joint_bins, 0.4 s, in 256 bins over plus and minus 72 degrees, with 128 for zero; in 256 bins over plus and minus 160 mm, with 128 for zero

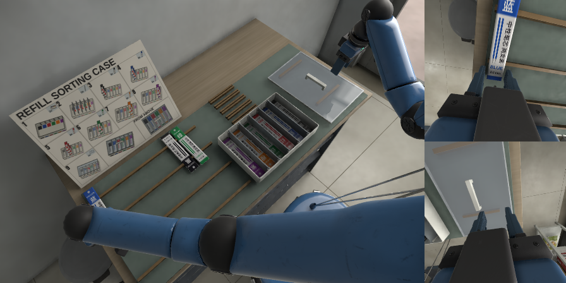R joints 34 -2 117 3 -110 -24, 376 -402 108, 10 -1 -99, -15 -99 0, 44. L joints 30 36 48 7 -77 -40, 598 490 33, 17 -3 -98, -15 -99 0, 44. Torso joints 709. Base. Camera 246 395 830, 35 -34 -87, -76 -65 -5

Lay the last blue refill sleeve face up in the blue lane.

128 128 128 128 128 128 119 128 128 128 128 128 128 1 128 128 128 128
